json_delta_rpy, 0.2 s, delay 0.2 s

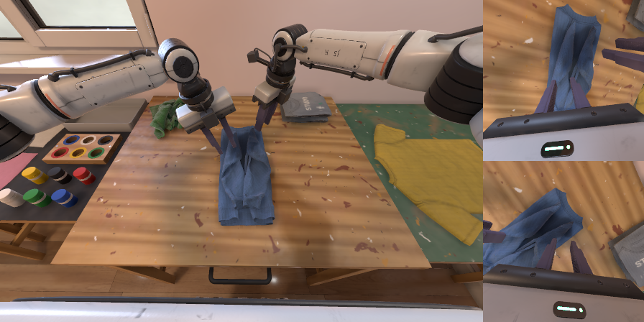R 631 -65 920, 16 13 -98, 74 -67 3, 35. L 516 54 925, 10 -26 -96, 36 -89 28, 35. Base. Camera 146 1 1304, 63 1 -77, 1 -100 0

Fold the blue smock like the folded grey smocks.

{"right": {"position": {"x": -1.3, "y": -1.5, "z": -0.9}, "rotation": {"roll": 0.0, "pitch": 0.2, "yaw": 4.4}}, "left": {"position": {"x": 10.8, "y": 3.4, "z": -1.8}, "rotation": {"roll": 0.6, "pitch": 2.3, "yaw": 7.6}}}
